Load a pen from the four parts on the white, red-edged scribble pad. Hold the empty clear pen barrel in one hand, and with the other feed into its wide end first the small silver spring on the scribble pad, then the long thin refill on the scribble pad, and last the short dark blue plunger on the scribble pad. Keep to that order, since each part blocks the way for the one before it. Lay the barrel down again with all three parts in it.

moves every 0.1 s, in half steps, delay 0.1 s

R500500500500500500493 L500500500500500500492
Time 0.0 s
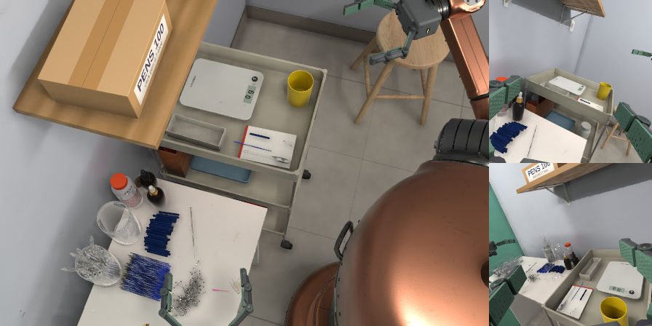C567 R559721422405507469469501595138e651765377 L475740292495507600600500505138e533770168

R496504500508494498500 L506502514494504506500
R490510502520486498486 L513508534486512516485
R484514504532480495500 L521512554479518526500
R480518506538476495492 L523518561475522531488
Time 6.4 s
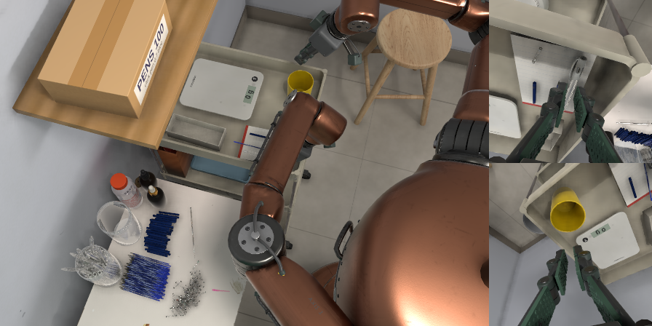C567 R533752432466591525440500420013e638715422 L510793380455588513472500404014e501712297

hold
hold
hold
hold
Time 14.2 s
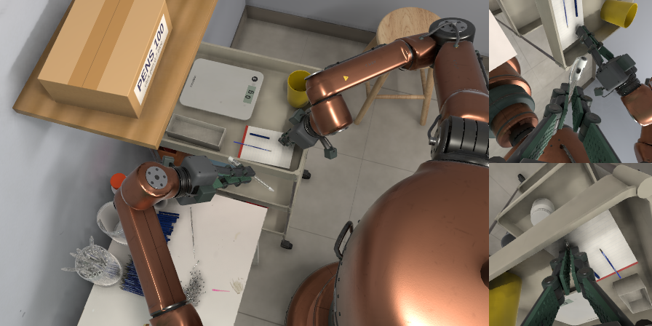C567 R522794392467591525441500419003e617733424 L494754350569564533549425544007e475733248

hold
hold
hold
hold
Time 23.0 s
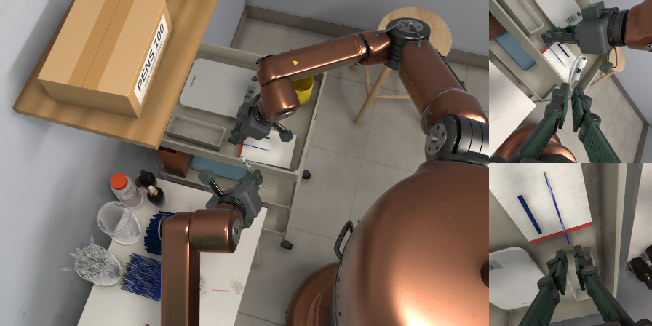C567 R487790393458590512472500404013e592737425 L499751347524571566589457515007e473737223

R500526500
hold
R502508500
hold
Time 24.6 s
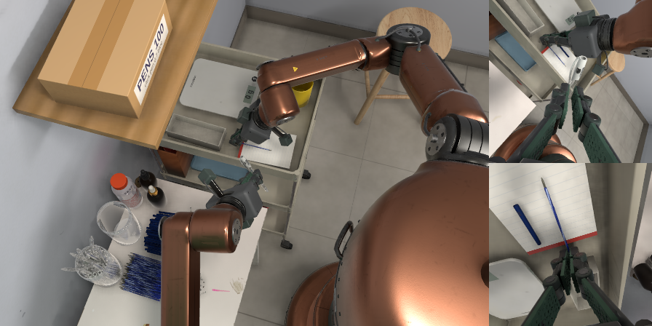C567 R487795393458590513472500404002e593738424 L499751347524571566589456515007e473737223

R500484500 L496504502492500488500
R500466500 L494506504483500476500
R498434500 L490508506475500467500
R496412498496502502500e488466514 L490506506473500463500
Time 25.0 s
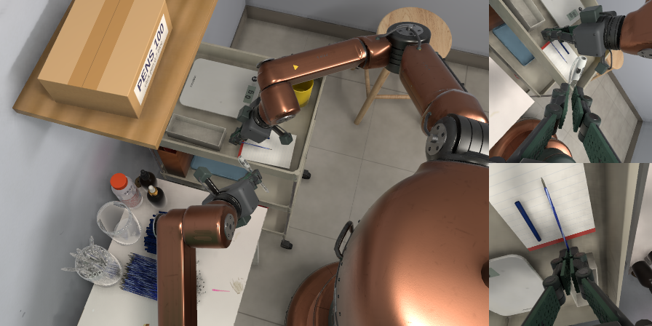C567 R487792393458590513472500404001e592737425 L498752347529573562585451517007e473736225

R486402496488504508500e496472512 L490506506473500463500
R476408491478506514500 L492504506473500461500
R466422489470508521500 L492506506473498463500
R458434489465510525500 L492506508473498463500
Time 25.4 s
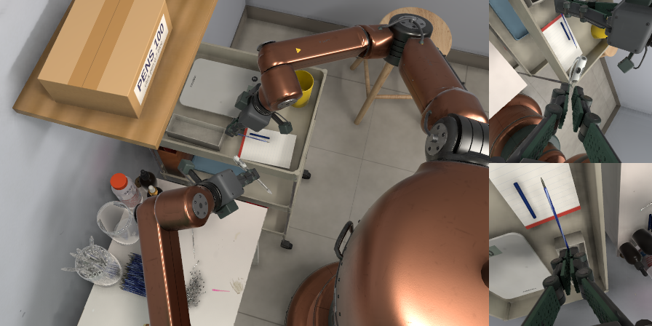C567 R484775392452588505469489406001e592732427 L496753348548573549571435528007e473734235

R458442489463510527500 L490506508473498463500
R456446489463510527500 L490506506473500463500
R456446489463510529500 L490504506475500465500
R456448487463510529500e516544480 L492504506477500468500
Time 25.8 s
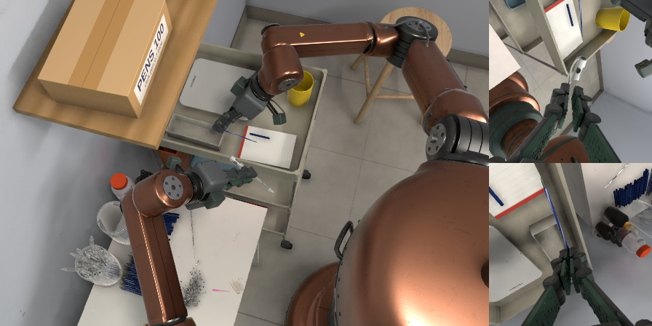C567 R476766390440579491467465412001e595735425 L495754349563568538556427539007e474733243

R458448487463512529500e514548478 L494502504484500478500
R458446487465512527500e507552474
R458446489465512527500
R458446487463510527500
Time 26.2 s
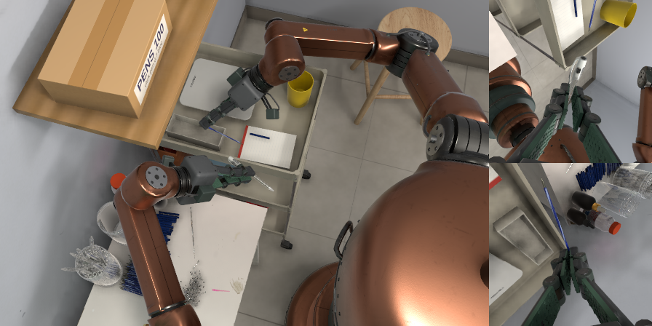C567 R469757388428566480469443424001e596743422 L494754350569564533549425544007e474732248

R458446487463510527500
R460448487465510527500
R474458481469510525500
R491472470474508519500
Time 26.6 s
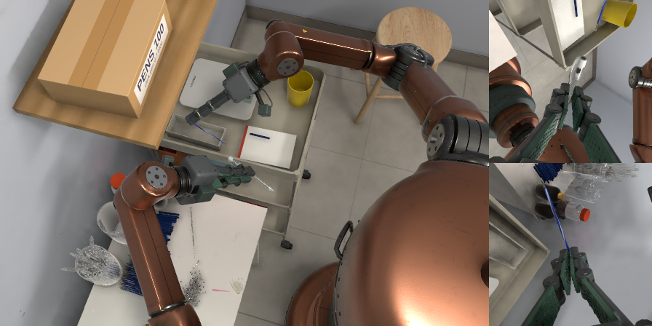C567 R463749386418550472475425439001e596751417 L494754350569564533549425544007e474732248

R509488468484506512500
R517498470
R516504480
hold
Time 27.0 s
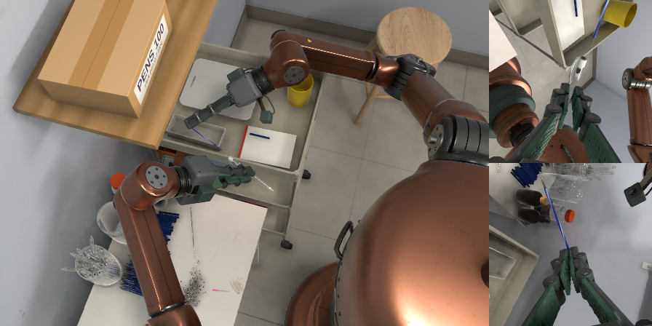C567 R464748381414543472478419445001e599755413 L494754350569564533549425544007e474732248

hold
hold
hold
R506500496500500502500
R512502490500502502500
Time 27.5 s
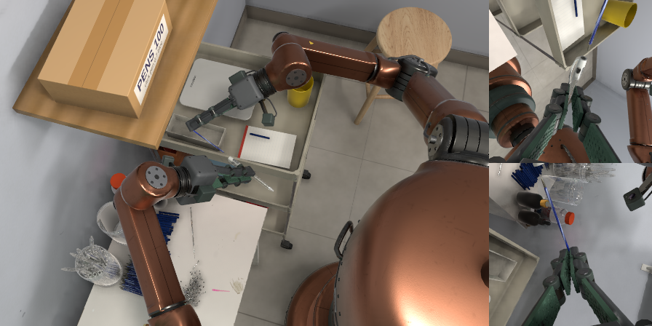C567 R465748381414543471478419445001e599755413 L494754350569564533549425544007e474732248

R514502488
R514502488
R514502488
R518504486
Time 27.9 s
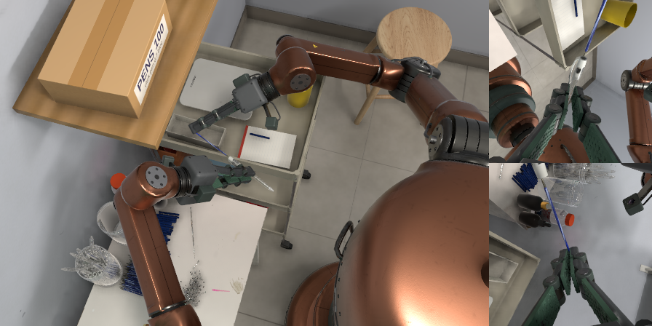C567 R467748379414542472478419445001e602756412 L494754350569564533549425544007e474732248

R528506481e524510491
R535506475
R539506471
R541508469
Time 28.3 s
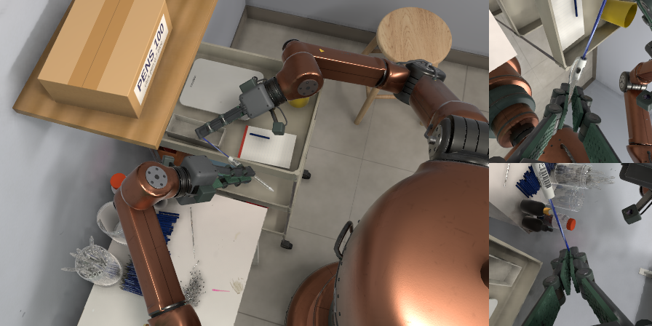C567 R472749375414542472478419445001e606758411 L494754350569564533549425544007e474732248

R541508469
R543510469
R543508469
R543508469
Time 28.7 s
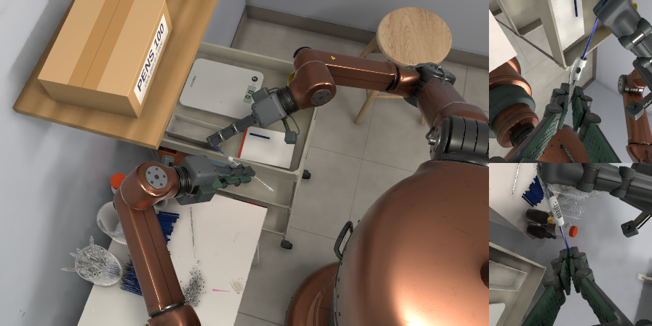C567 R479751370414542472478419445001e613758409 L494754350569564533549425544007e474732248

R539508471
R535508475e532510481
R524504481e522508486
Re512506492
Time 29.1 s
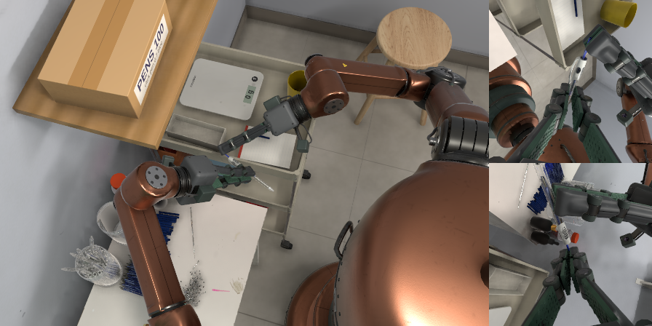C567 R484752366414542472478419445001e617759407 L494754350569564533549425544007e474732248

hold
hold
R500500500500500500510
R500500500500500500507
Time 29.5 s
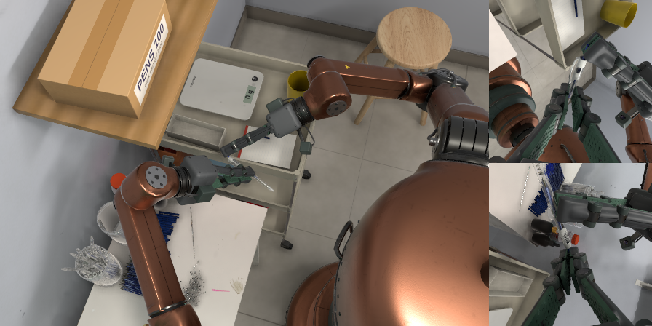C567 R485752366414542472478419445002e619760406 L494754350569564533549425544007e474732248

hold
hold
hold
hold
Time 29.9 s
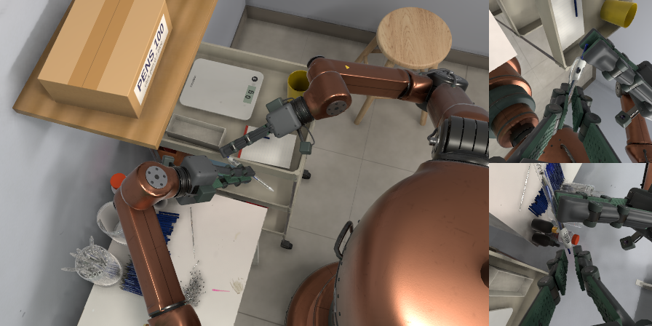C567 R485752366414542472478419445013e619760406 L494754350569564533549425544007e474732248

R496490514
R493482530502500500500
R495488550510498494500
R503502558522494486500
R513520558530490477500
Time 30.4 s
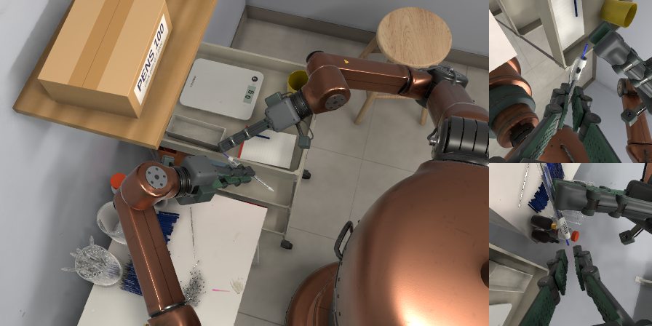C567 R484751370414543473477420444013e618757409 L494754350569564533549425544007e474732248

R519532552535488473500
R523538548537488471500
R525540543539488471500
R527542545539488471500e481434540
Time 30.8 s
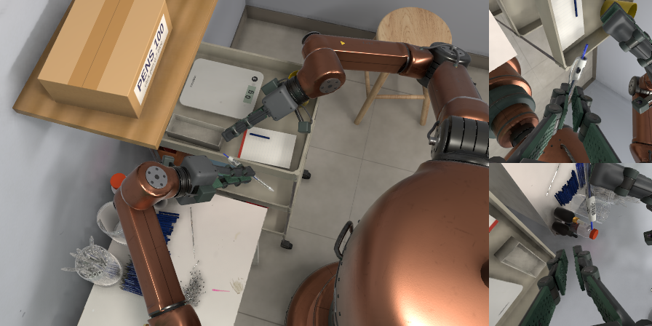C567 R487756380424561478471438428013e616743420 L494754350569564533549425544007e474732248

R527542545539488471500e477440535
R527542545539488471500
R527542545539488471500
R527542545539488471500
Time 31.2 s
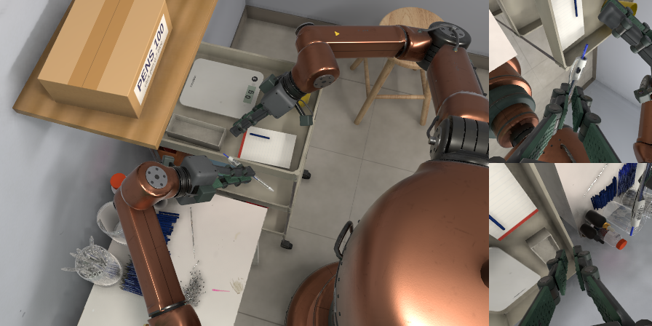C567 R491762386435575487468457415013e613735424 L494754350569564533549425544007e474732248

R525542545539488471500
R525544545539488471500
R525550543537488473500
R521564534532490477500
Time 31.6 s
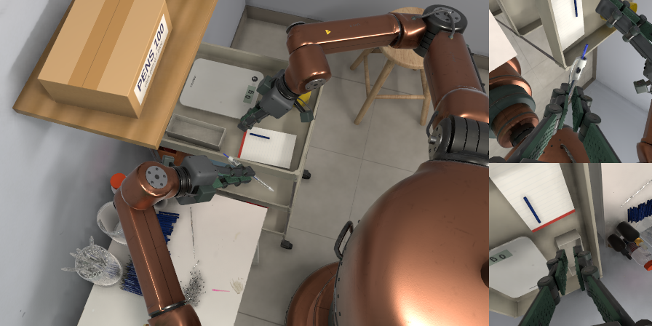C567 R496770394450587502470485406013e607725429 L494754350569564533549425544007e474732248

R515576524522494484500e486516498
R508572512e494528492
R504556506e502528490
R502532500
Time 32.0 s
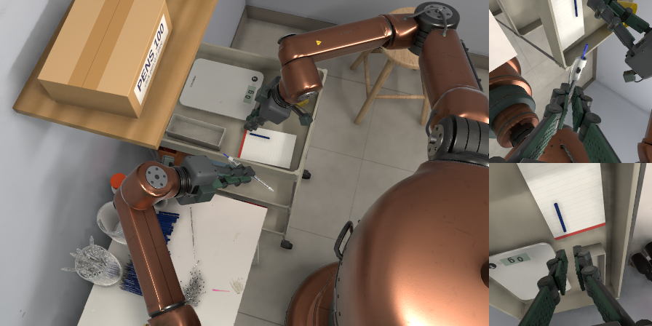C567 R498782399458590511473499404013e605728428 L494754350569564533549425544007e474732248

hold
R500504498
hold
hold
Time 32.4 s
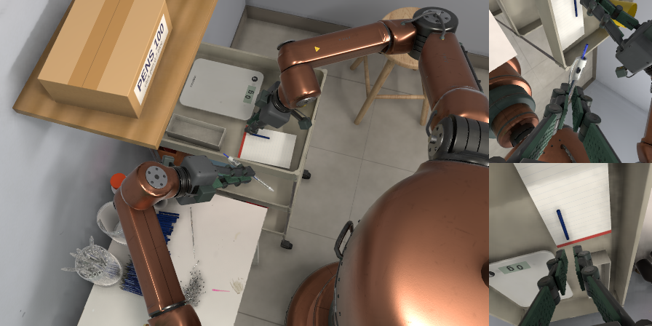C567 R498785398458590512473500404013e605729427 L494754350569564533549425544007e474732248

hold
R500514500
R500528502
R500538502
R500538502
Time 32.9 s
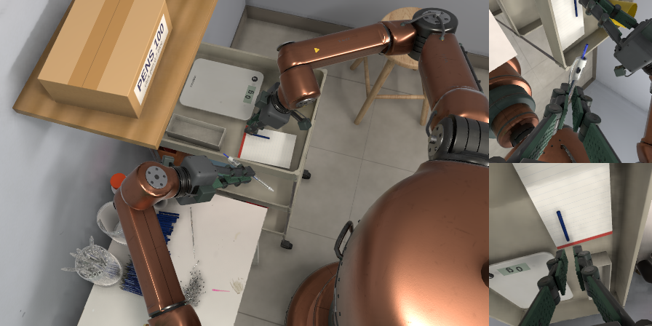C567 R498788399458590512473500404013e605730427 L494754350569564533549425544007e474732248

R500534500
R500526500
R500516498
hold
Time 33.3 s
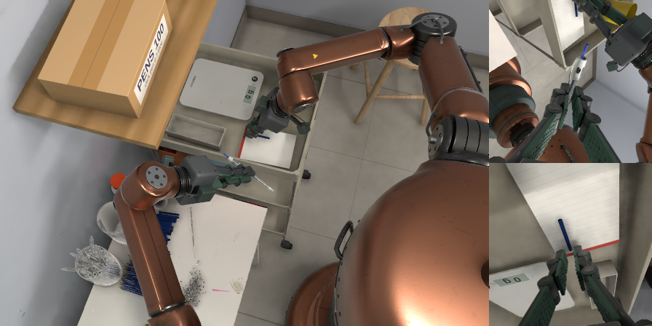C567 R498793399458590512473500404013e606732426 L494754350569564533549425544007e474732248

R500502500
hold
R500500500500500500487
hold
hold
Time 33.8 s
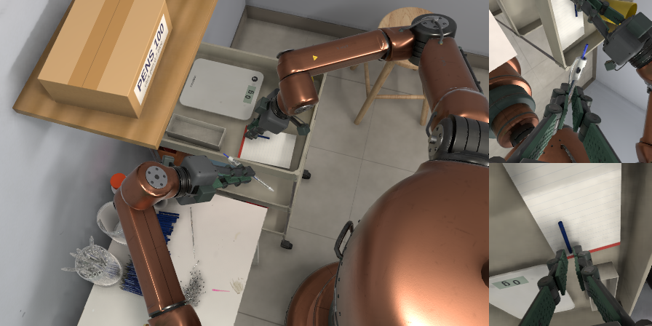C567 R498794399458590512473500404011e606732426 L494754350569564533549425544007e474732248

hold
hold
hold
hold
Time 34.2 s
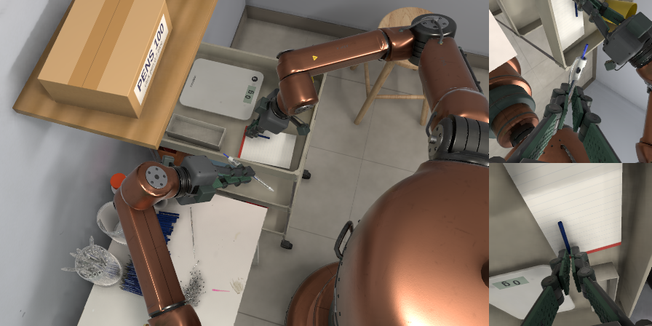C567 R498794399458590512473500404004e606732426 L494754350569564533549425544007e474732248

hold
hold
hold
R500484500
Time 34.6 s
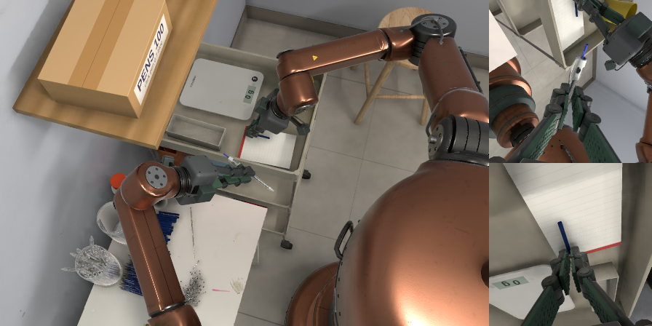C567 R498794399458590512473500404004e606732426 L494754350569564533549425544007e474732248

R500464498
R498432498e492472512
R496408494496502502500e490466514
R484404490484506504500e488476510
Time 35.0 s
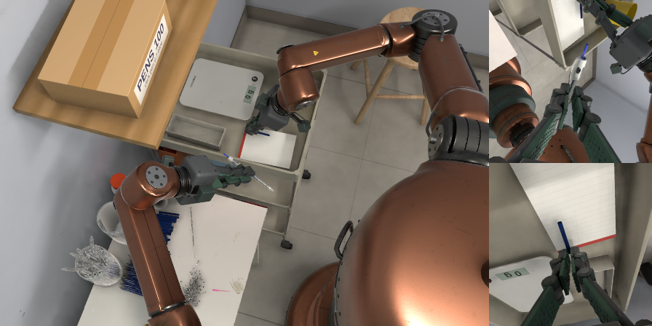C567 R498785399458590511472499404004e605729428 L494754350569564533549425544007e474732248

R470416481472512509500
R459434475464516511500
R453448471460518513500
R453454471458518513500
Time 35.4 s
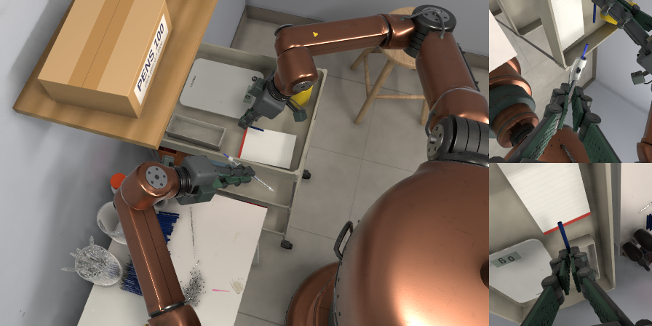C567 R492773395454589499466481408004e603729428 L494754350569564533549425544007e474732248

R451458471456520515500
R453460471456520515500
R451460471458520515500
R453460471458520515500e484548478
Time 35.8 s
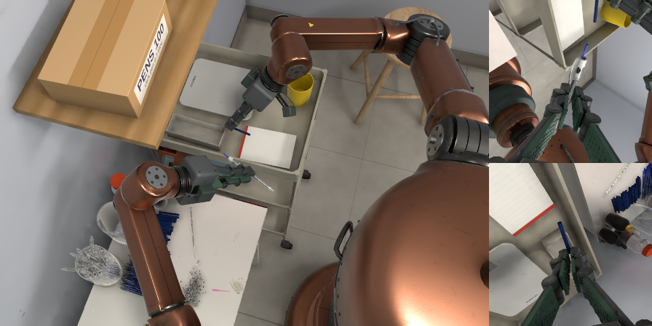C567 R485767391447583486459460418004e601733426 L494754350569564533549425544007e474732248

R451458471458518515500e483550476
R453460471456518513500e481552474
R451458471456518513500e481550472
R451458471458520515500e481550472
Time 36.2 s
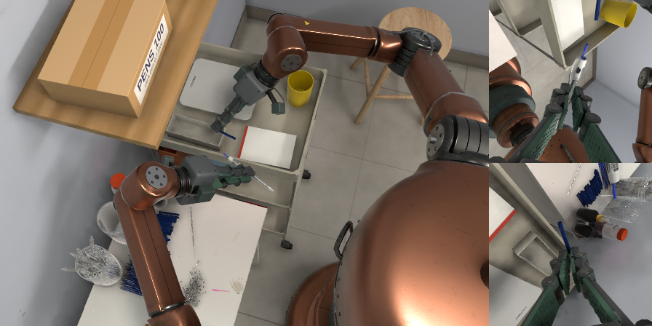C567 R477760387439574473455439435004e598741423 L494754350569564533549425544007e474732248

R455460471460520515500
R469468465464518513500
R487478460470514511500
R505492460480508506500
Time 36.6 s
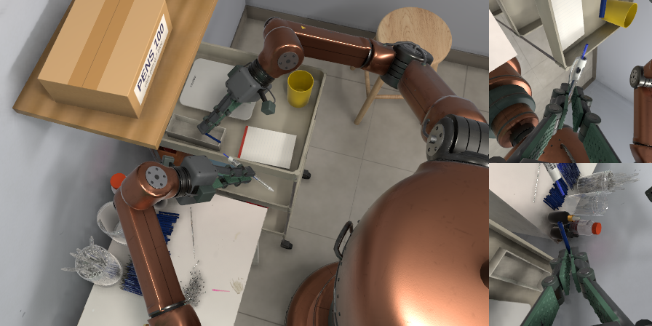C567 R470754381429561464454422458004e595750418 L494754350569564533549425544007e474732248

R515500466
R516504478496502502500
hold
hold
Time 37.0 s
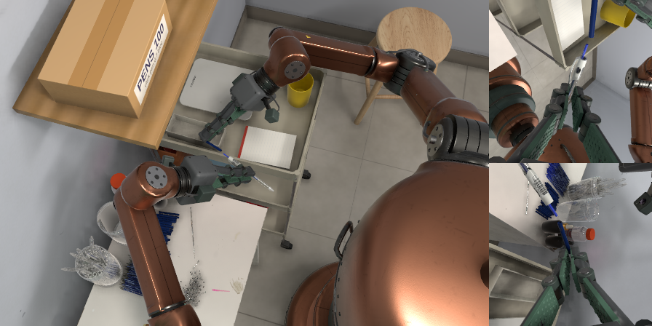C567 R472754376427558463455419462004e598753416 L494754350569564533549425544007e474732248

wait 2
R502502496500498500500
R506504494
R508506492
R508504494
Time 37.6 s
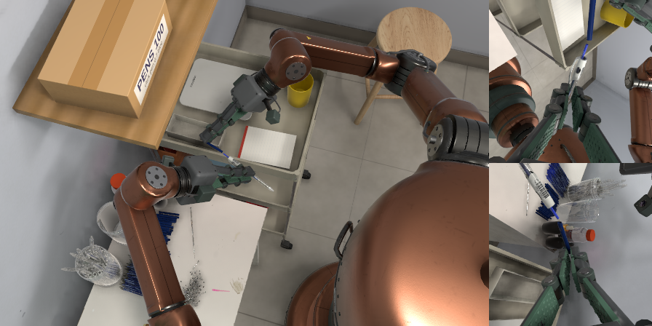C567 R473754376428558462455419462004e599753415 L494754350569564533549425544007e474732248

R506500494
R504498496
R504496496
R504496496
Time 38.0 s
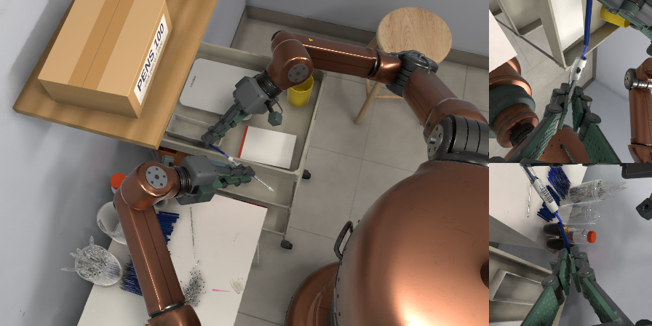C567 R474755375428558462456419462004e599753415 L494754350569564533549425544007e474732248

R506496496
R508498494
R508498494
R508498492
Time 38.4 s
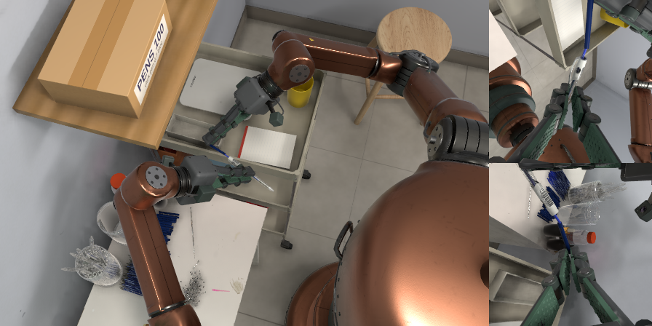C567 R475754374428558462455419462004e600753415 L494754350569564533549425544007e474732248

hold
hold
hold
hold
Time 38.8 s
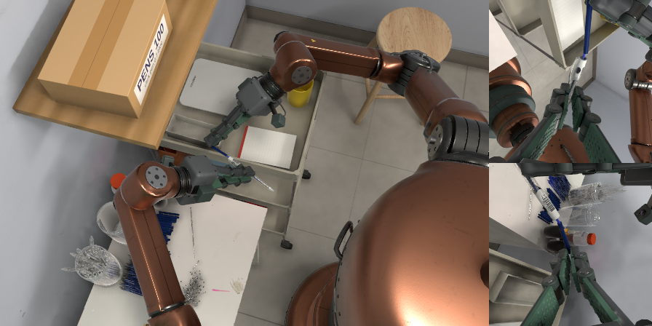C567 R475754374428558462456419462004e600753415 L494754350569564533549425544007e474732248

R504498498502500500500
R508498496502502502500
R510500494
R508502494
R506500494
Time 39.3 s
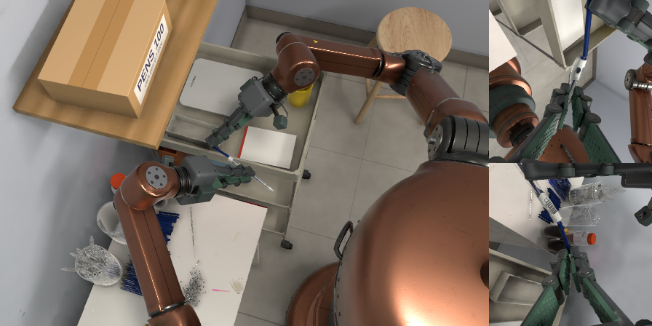C567 R477754373427557463456419462004e601753415 L494754350569564533549425544007e474732248

R504500496
R504500496
R504502496 L500500500
hold
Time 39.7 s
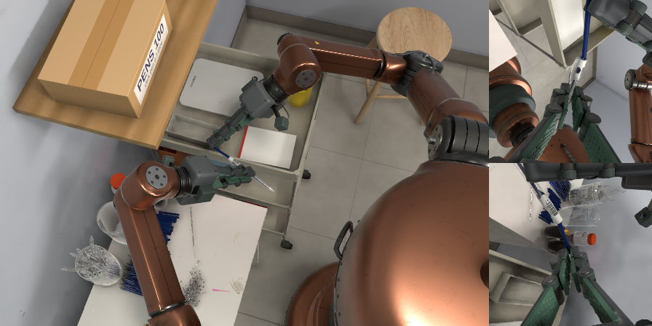C567 R477754373427557464456419462004e602753415 L494754350569564532549425544007e474732248

hold
R502500496504500506500
R504496496510498512500
R504490496516498520500e526516485
R506486494519496524500
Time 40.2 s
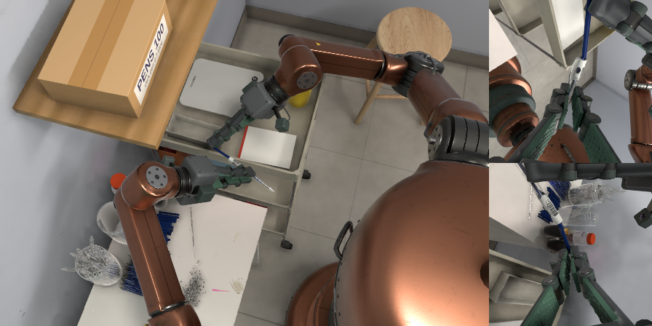C567 R477754373424556465459419459004e604754414 L494755350570564532549425544007e474732248

R506484494521496528500
R508484492521496528500
R508486492519496526500
R508488492514496520500
